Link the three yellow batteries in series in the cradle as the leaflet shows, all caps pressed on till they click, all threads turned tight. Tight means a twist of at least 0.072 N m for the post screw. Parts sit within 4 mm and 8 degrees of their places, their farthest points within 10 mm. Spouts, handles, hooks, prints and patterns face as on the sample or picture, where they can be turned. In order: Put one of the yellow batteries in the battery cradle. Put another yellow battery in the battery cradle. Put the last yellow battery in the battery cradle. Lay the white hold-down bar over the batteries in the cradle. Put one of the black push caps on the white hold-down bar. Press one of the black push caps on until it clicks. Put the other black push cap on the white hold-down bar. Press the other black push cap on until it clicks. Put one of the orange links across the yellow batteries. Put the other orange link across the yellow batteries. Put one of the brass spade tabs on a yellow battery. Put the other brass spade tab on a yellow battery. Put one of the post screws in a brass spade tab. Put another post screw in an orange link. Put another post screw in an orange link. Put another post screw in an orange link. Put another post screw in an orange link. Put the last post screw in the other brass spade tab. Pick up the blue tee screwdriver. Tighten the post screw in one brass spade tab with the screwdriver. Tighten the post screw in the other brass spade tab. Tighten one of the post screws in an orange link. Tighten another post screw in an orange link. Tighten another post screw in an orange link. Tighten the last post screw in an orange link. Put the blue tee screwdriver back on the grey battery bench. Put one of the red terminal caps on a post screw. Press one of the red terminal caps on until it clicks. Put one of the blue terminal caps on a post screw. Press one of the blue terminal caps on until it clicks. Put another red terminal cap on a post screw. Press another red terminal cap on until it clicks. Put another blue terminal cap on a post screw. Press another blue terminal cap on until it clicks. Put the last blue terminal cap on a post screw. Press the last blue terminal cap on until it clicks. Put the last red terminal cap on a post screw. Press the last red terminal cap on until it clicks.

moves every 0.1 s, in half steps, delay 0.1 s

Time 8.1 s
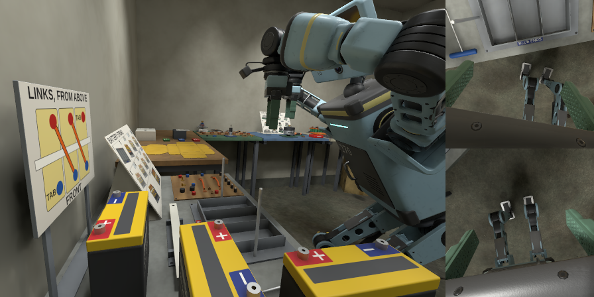C511 R575503483500600500515500599110e590464557 L534508394499600500514500599110e575474333

hold
R500494500e486516497 L500494500e490512501
R502480500e466534492 L500480500e478526503
R500464498500500502500e459534485 L500464500500500502500e474524506
R498452500e463522480 L500452500e475514512
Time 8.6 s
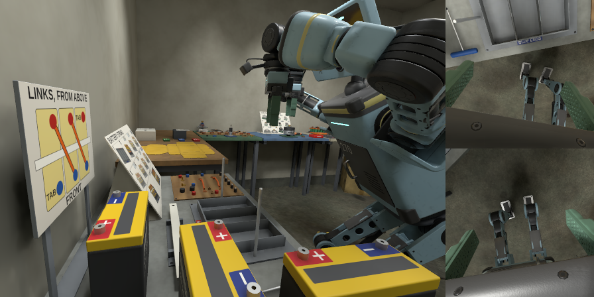C511 R575498483499600500515501599110e585469555 L534503394499600500514500599110e571477333

R500446500e470514476 L502446500e479498515
R500448500e477502476 L500448500e491478511
R500460500e489488485 L500460500e500468506
R500468500e500474496 L500468500e504464502
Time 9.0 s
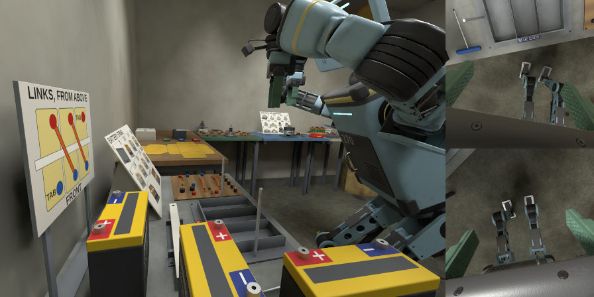C511 R575487483499600500515500599110e580470551 L534492394498600500514500599110e569474336

R500478500e506472502 L498478502e506466498
R498494500500500498500 L498494502500500498500
R498502500
hold
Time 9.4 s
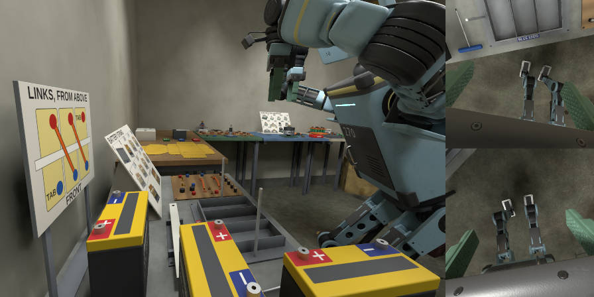C511 R575485483500600500515500599110e581467551 L534490394499600500514500599110e569470336

hold
hold
hold
R502500498498500498500
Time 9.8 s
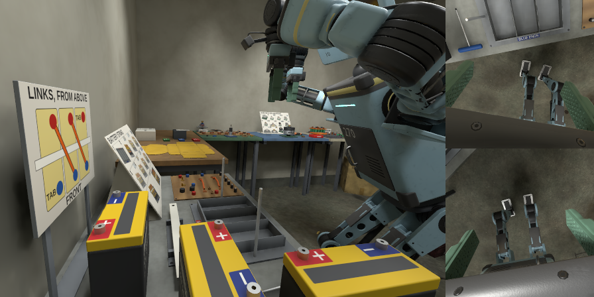C511 R575485483500600500515500599110e581466551 L534490394499600500514500599110e569470336

R504502496496500496500
R509504493496500494500
R513506489495500490500e502500504
R517506483491500485500e502500504
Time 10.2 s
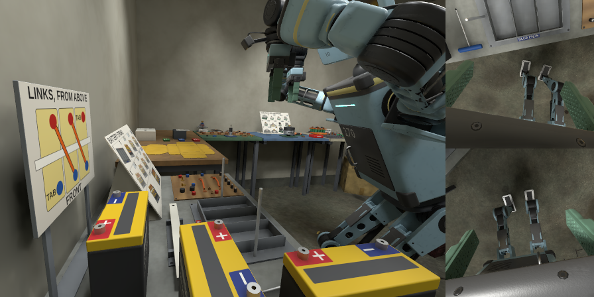C511 R577486481505600497515502599110e581467551 L534490394499600500514500599110e569470336

R521506479487502483500e502504504
R526508474485502479500e500510504
R532506472486502475500e498510500
R536500468484504471500e498512502
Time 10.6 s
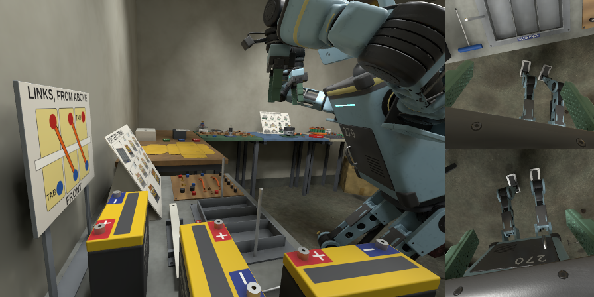C511 R583487476520597487517510598110e581469552 L534490394499600500514500599110e569470336

R538498464480506467500e498514504
R539494460478508463500e500514506
R541486459477510458500e500514504
R541476457477512454500e500518506
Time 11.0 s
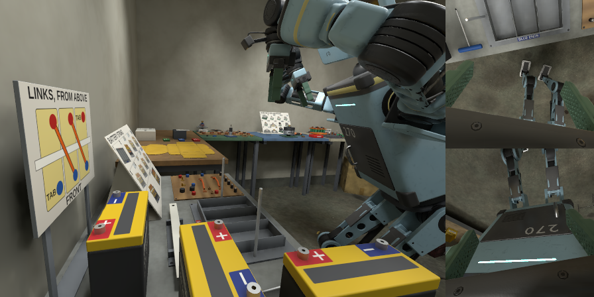C511 R591485468545585470527519594110e580472553 L534490394499600500514500599110e570470336

R537468454477514450500e500518506
R529460454477518446500e501516508
R521450453478522442500e501520508
R511442453478526440500e501524508
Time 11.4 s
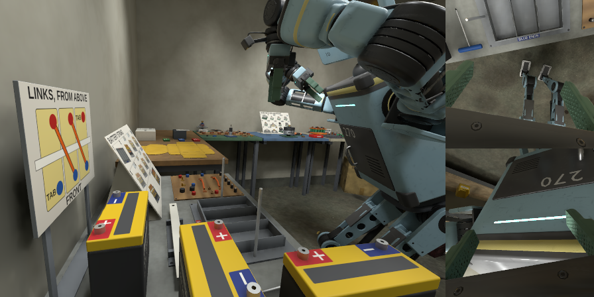C511 R598477457568555450548519586110e580475554 L534490394499600500514500599110e569470336

R495438454480528437500e502520506
R477434454483530431500e502520506
R457434455485534429500e502522506
R436436460487536425500e502526506
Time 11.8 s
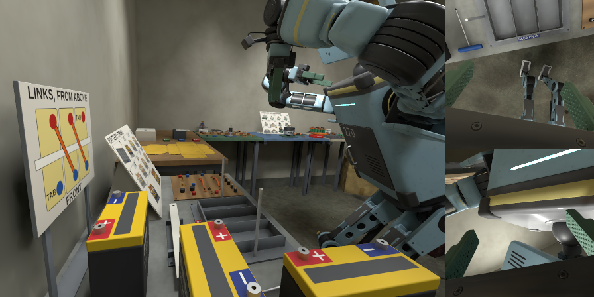C511 R593462447570511429571499570110e581480555 L534490394499600500514500599110e570469336

R416444464491538421500e503526508
R396460469495540420500e505526510
R377478474497542418500e505526510
R361498479500544414500e504526506
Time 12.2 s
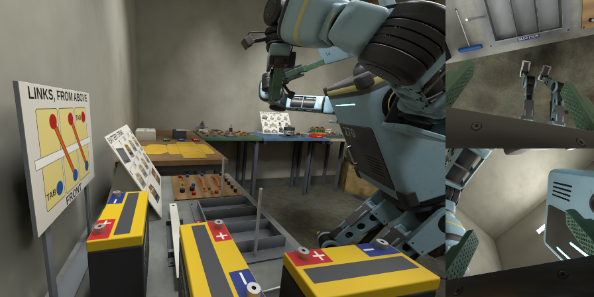C511 R571453440540472413575455548110e581485556 L534490394499600500514500599110e570470336

R350520488504544414500e505522508
R348542498508544414500e504518504
R351562506511544419500e505514508
R363578513515544425500e502508502
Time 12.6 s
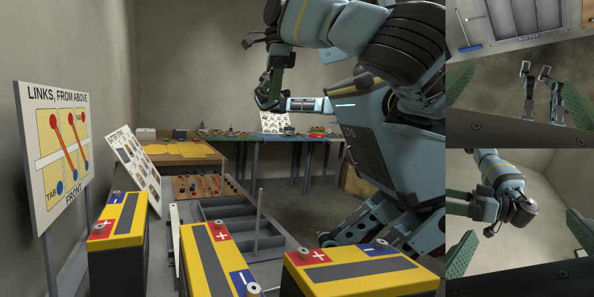C511 R538462439488468406543413524110e582488558 L534490394499600500514500599110e570470336

R376584522519542431500
R394586529522538435500
R407586536524538439500
R423580541526536446500e498492498
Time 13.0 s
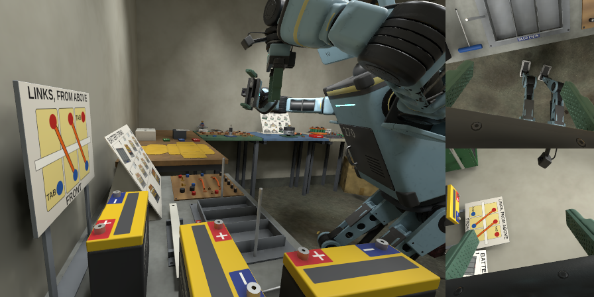C511 R514481445451498413499400503110e582487558 L534490394499600500514500599110e570469336

R441572546527532452500e498490498
R457566549527528454500e500482500
R469558550527526456500e498478496
R483552551527522458500e498476496
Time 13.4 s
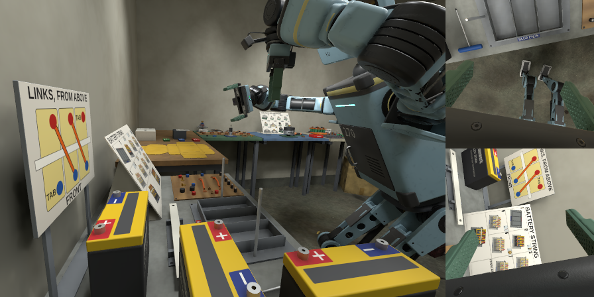C511 R504496456440534428463408487110e582484558 L534490394499600500514500599110e570469336

R495546552527518460500e498476496
R505542552527516460500e498478496
R515534549527514460500e498476494
R523528546525512462500
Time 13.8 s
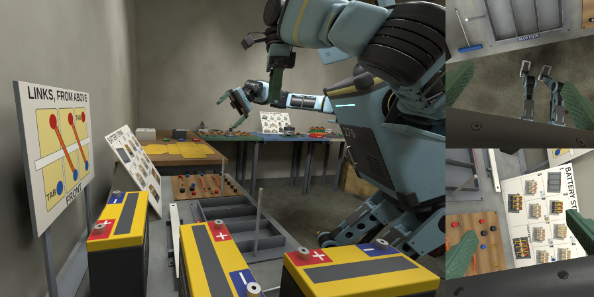C511 R505505467447565445435427477110e582479557 L534490394499600500514500599110e570469336

R529522546522510463500
R535518542520506465500
R539510541518504467500
R544506537518504467500
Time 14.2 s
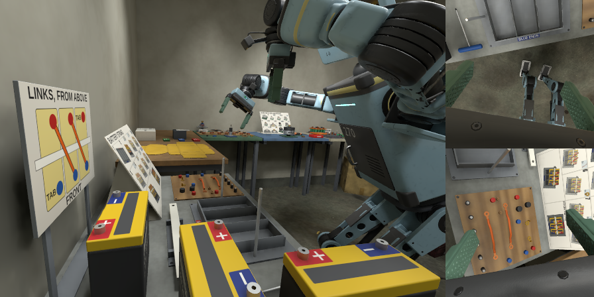C511 R512508476464584459417451472110e582474556 L534490394499600500514500599110e570469336

R542502535518502469500
R540498531516500471500
R542496529514500473500
R540494527512498475500
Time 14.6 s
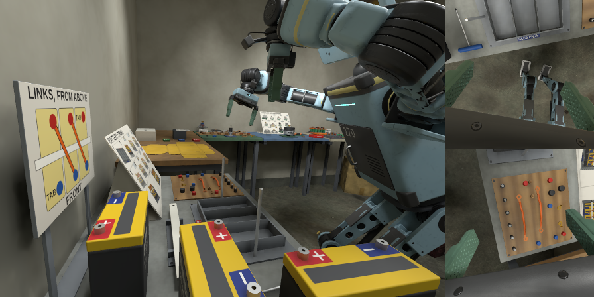C511 R522508484484594470409474468110e582470555 L534490394499600500514500599110e570469336

R536490524511498479500
R533488520511498481500
R529490518509498483500
R525490516507498484500
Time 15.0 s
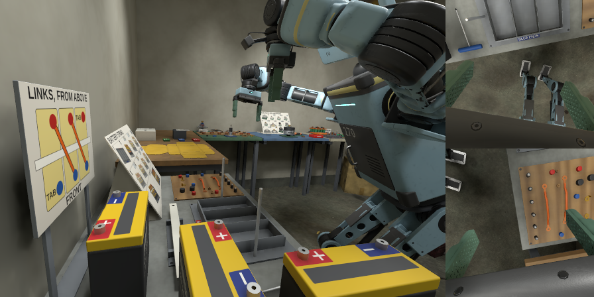C511 R529506488499597477407490465110e583468555 L534490394499600500514500599110e570469336

R521490513505498488500
R517492509505498490500
R513494509505498492500
R508496505
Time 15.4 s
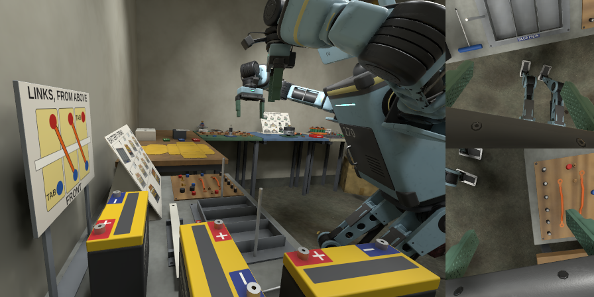C511 R533504491507598481407499464110e583467554 L534490394499600500514500599110e570469336

R504498502500500498500
hold
hold
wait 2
L502500504502500500500
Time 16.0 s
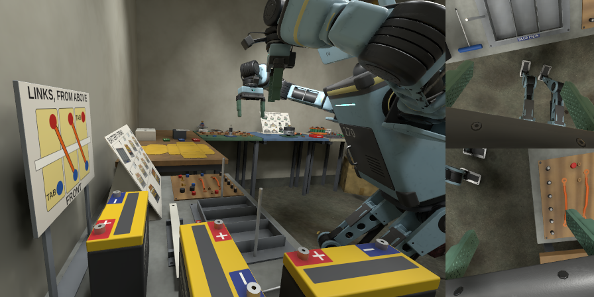C511 R534504491507598481407500464110e583467555 L534490394499600500514500599110e570469336

L503502510504500498500
L507504516506498496500
L510504527510498495500
L516504535512498493500e498498504
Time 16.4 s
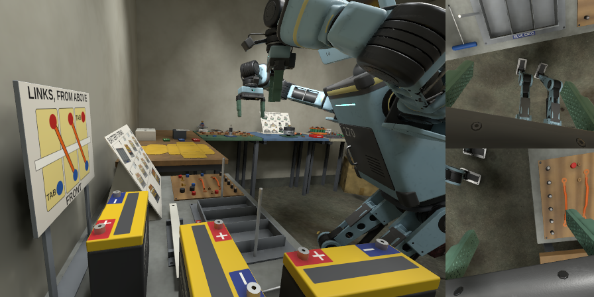C511 R534504491507598481407500464110e583467555 L535490398501600505513495599110e569470336

L519504541515496491500e500494502
R500500500 L523504548519494489500e500496502
L529502554521492485500e498498504
L534500560523490481500e498498504
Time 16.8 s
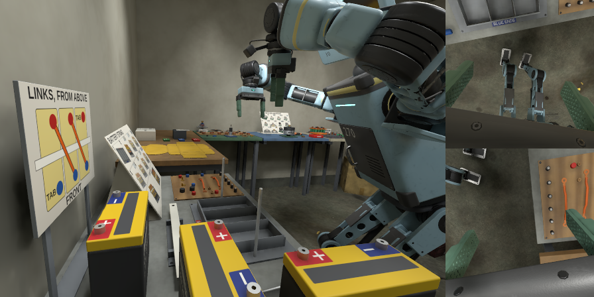C511 R534504491508598481407500464110e583467555 L540491409509598519508481598110e569469337

L540496567526488478500e498498504
L546494569526486474500e496500506
L551486574526484470500e495496508
L553480576526480464500e496500506
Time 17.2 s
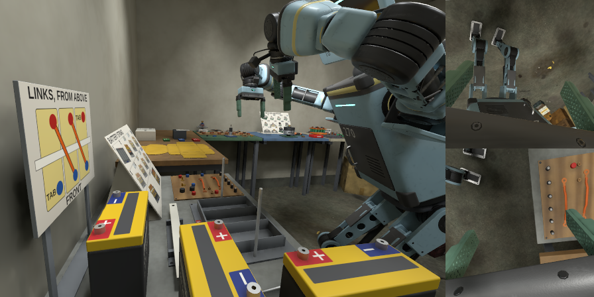C511 R534504491507598481407500464110e583467555 L550490424524589539492462592110e568468338

L555474576525478458500e496500506
L557466578525476454500e495496508
L557458576523472447500e495498508
L553450574520470441500e495498508
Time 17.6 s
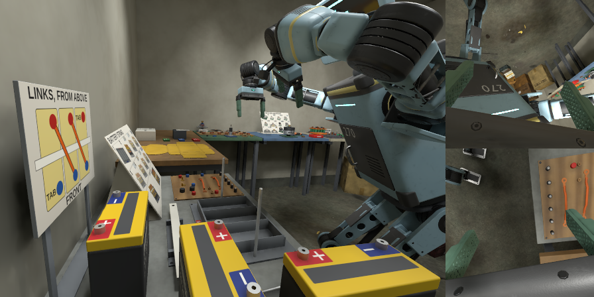C511 R534504491507598481407500464110e583467555 L562482441542568560461454580110e567468340

L545446571516468435500e495498508
L535440570513466429500e495496508
L526438568509464422500e495496508
L512440565505462418500e495496508
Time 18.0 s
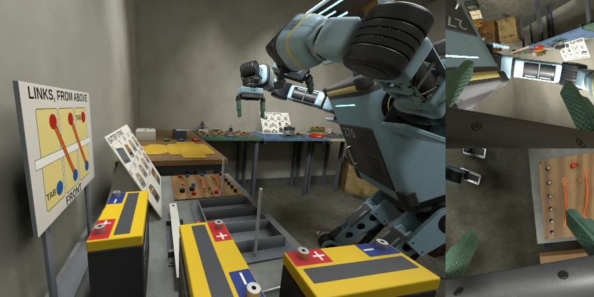C511 R534504491507598481407500464110e583467555 L570470457552535578424478561110e565466343

L498446562502462414500e493502510
L482454557496462410500e493500512
L469466552492460407500e495498510
L457478549488460405500e495496510
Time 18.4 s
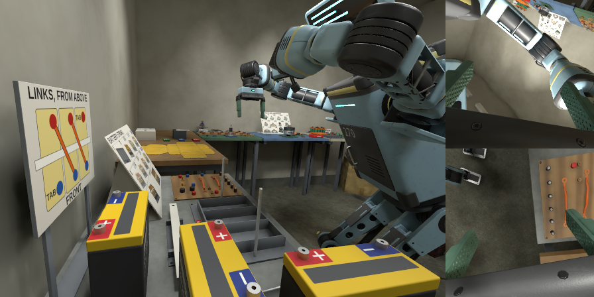C511 R534504491507598481407500464110e583467555 L567460469539504592414536535110e564466345

L447500545484460403500e495494510
L451516537482460407500e497492510
L480522525479466422500e506476502
L517522509478472444500e516462495
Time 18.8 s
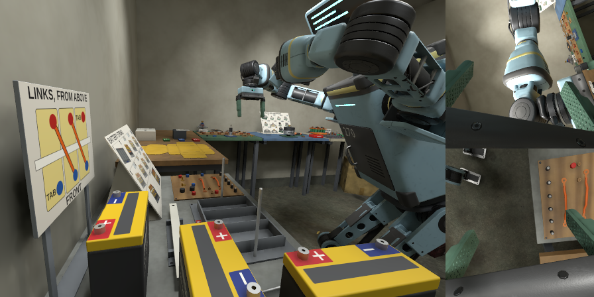C511 R533504491508598481407500464110e583467555 L558462477512499599452588507110e564463347

L516516499477470452500
L476520496480462445500
L436522496484454435500e498500502
L424532491486450431500
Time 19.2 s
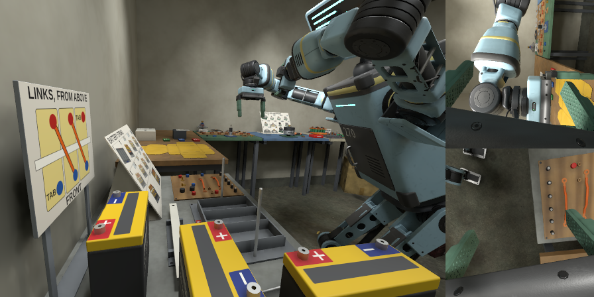C511 R534504491507598481407500464110e583467555 L554466477487513598495599487110e566458346

L431542483486450431500
L446548474486452435500e494510506
L458552469484454437500e492514505
L468556464484456439500e491514507
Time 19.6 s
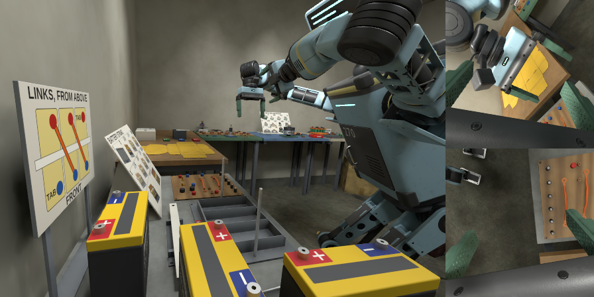C511 R534504491507598481407500464110e583467555 L542476472465535587549586485110e564461347

L479556461482458443500e494508506
L489556457482458445500e493508508
L501554454481462449500e494512506
L509550452481464453500e496508504
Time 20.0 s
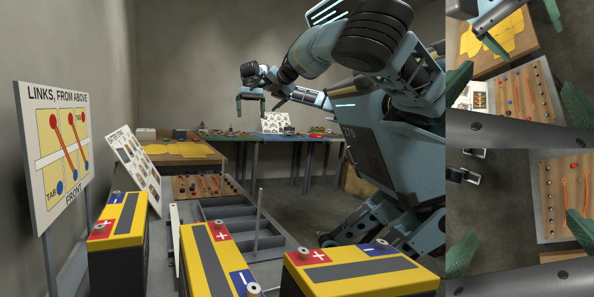C511 R534504491507598481407500464110e583467555 L539488462461561569583556498110e563463348

L515546453479466455500e494510506
L521540453479470459500e493510510
L525534456478472463500e494510506
L527530456478474466500e496504506
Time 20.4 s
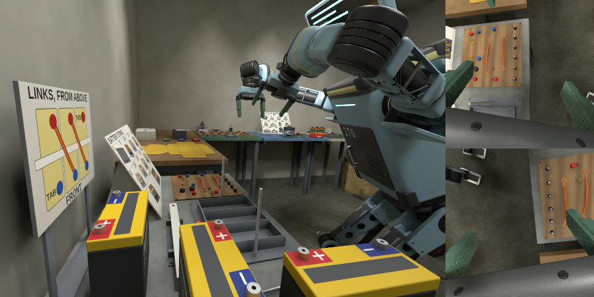C511 R534504491507598481407500464110e583467555 L543497452470582549595527514110e562466349

L527526458480478471500e496508504
L527520460482480475500e498504504
L524516464481482477500e496508502
L524510466483484481500e498504502
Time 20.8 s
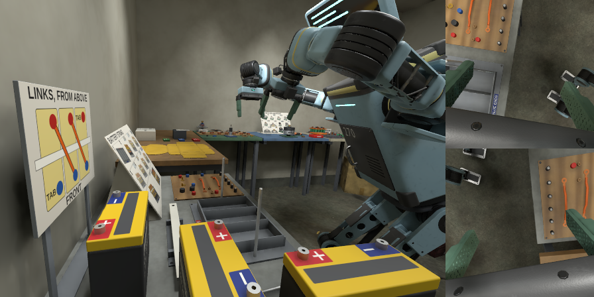C511 R534504491507598481407500464110e583467555 L549502443481592533596510526110e561467350

L522510469485486483500e498504504
L518506475487490485500e498502504
L515504479489492487500e498502504
L513504483491494491500e498504502
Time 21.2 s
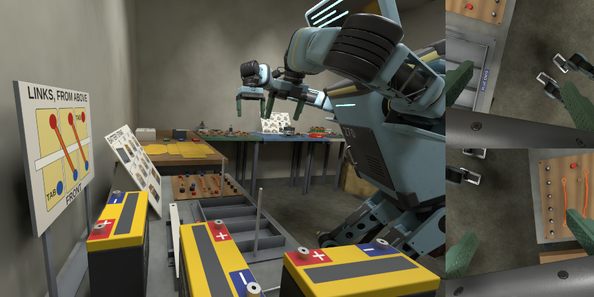C511 R534504491507598481407500464110e583467555 L554504437490597523594502534110e561468350

L509502489492496495500e498502502
L504502494496498496500
L502500498
L500500498
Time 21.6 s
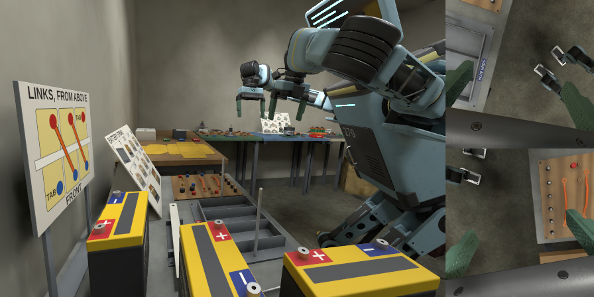C511 R534504491507598481407500464110e583467555 L555504436493598520593500536110e560468350

hold
hold
R495510492500494500500 L502510506500494500500
R487524481500486500500 L501524512500486500500
R478544465500474500500 L501544522498474500500
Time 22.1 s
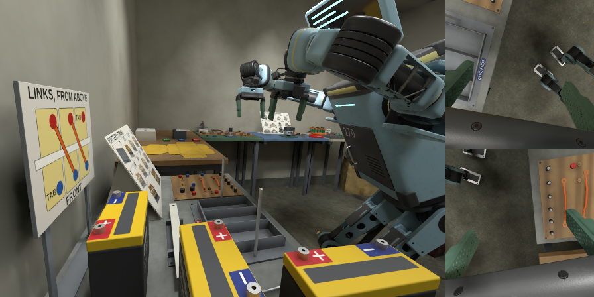C511 R533505490508598481408500461110e581468553 L555505437492598519592500539110e560469351

R473562448500464500500 L500560534498464502500
R472576438500456500500 L495574540500456502500
R476580434500452500500 L489580541500452500500
R484578437500454500500e471538430 L481578539500452500500
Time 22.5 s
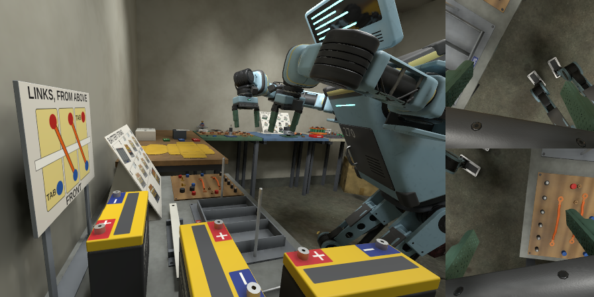C511 R527519478514598484423500436110e573477538 L554519444487598515577500564110e555474361

R490570445500458500500e480532439 L480570535500456500500
R495554460500468502500e487526455 L482554525500466500500
R498534474500480502500e492516469 L487532515502480502500
R501516488500490500500 L493516508502490502500
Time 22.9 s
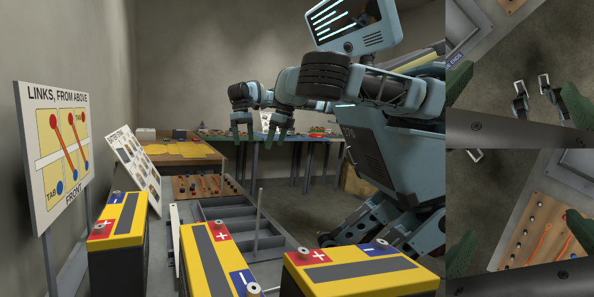C511 R525533468517598489444501417110e570483528 L550533450483598511555500583110e552479368

R500504496
hold
hold
B501501502
R500500500 B503505509
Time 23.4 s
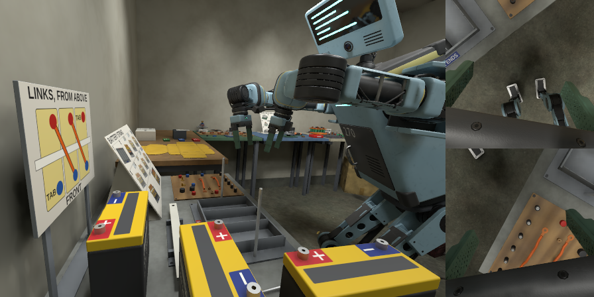C511 R525534467518598489446501416110e569483527 L550534451482598511553500585110e552479368

B506510520
R498502496500500500500 B508515531
L498502496 B511521540
R500500498 B514525548
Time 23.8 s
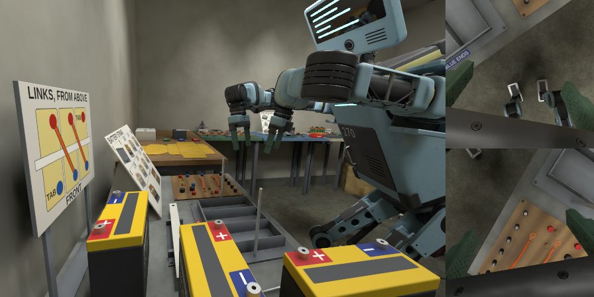C511 R520534453518598490452500412110e559483513 L546534439481598510547500588110e555479354

B516529556
B517532562
B517535566
B518537571
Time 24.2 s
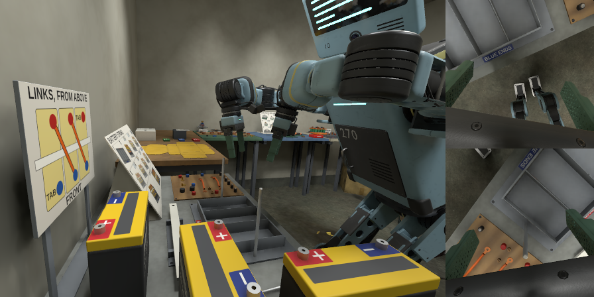C511 R513534416520598494468500405110e540483481 L541534407480598506531500595110e565479323

B519538573
B519537572
B519537572
B518535569
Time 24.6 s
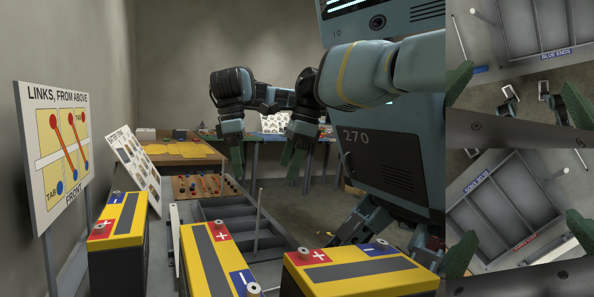C511 R513534369521598498490501400110e525483437 L543534366479598502509500600110e585479290

B517533564
B516530558
B515527552
B512522543
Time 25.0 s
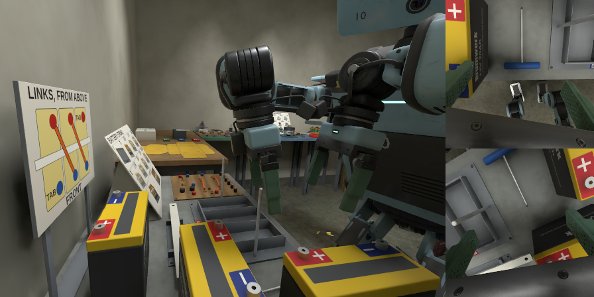C511 R522534329521598503509501400110e520483401 L551534332479598498490500600110e606479266

B509518534
B507513525
B504507515
hold
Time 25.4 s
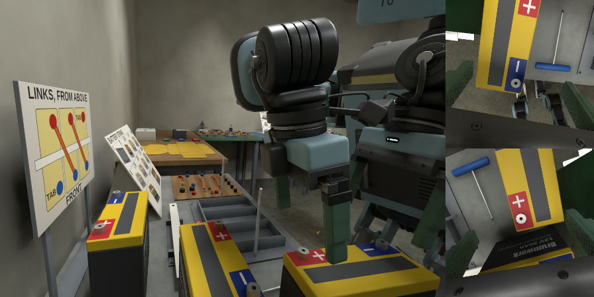C511 R530534310520598505519501402110e521483384 L558534315479598496481500598110e617479257

hold
hold
hold
hold
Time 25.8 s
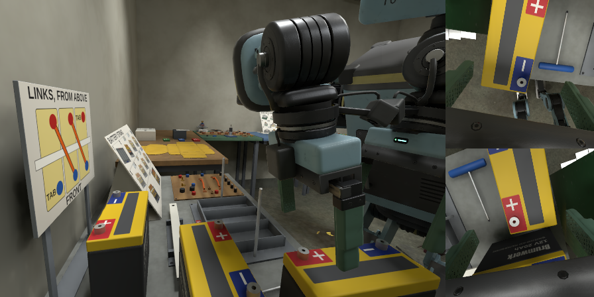C511 R530534310520598504519500402110e520483384 L558534316479598496480500598110e617479257

R502506496500500500482 L502508496500500500482
R504514494 L504516494
R509528491 L509528491500498500500
R511538487500498500500 L509538487
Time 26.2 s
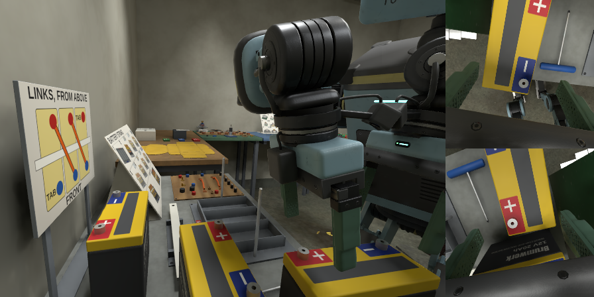C511 R530536309520598504519500402092e521485383 L559537315479598495480500598092e618481256

R511546487 L509546487
R509548489 L507550488502498500500
R506544494 L504544494
R502536498 L502536498500500500500
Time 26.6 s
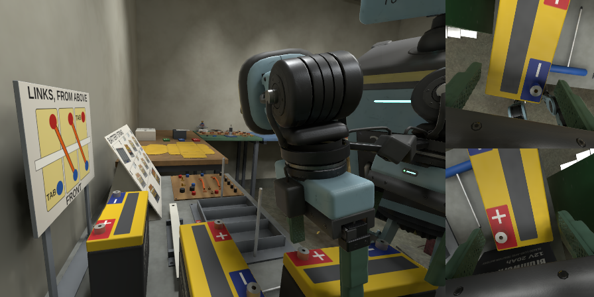C511 R533546306520598505520501402092e523490381 L561547312480598496478500598092e621487255

R500526500 L500526500
R500516500 L500516500
R500506500 L500506500
hold
